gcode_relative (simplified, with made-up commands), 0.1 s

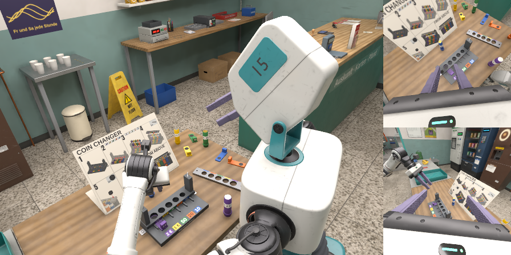R 356 -162 399, 65 66 -39, 68 -73 -11, 128. L 448 134 244, 35 -43 -83, -78 -63 0, 44. Base. Camera -29 600 878, 46 -71 -53, -86 -51 -6

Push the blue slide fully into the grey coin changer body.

T1 G91 G1 X2.4 Y-8.3 Z-8.4 A-1.4 B1.4 C3.5 S108.0
T2 G91 G1 X1.4 Y13.9 Z-0.8 A0.0 B0.0 C1.8 S43.7
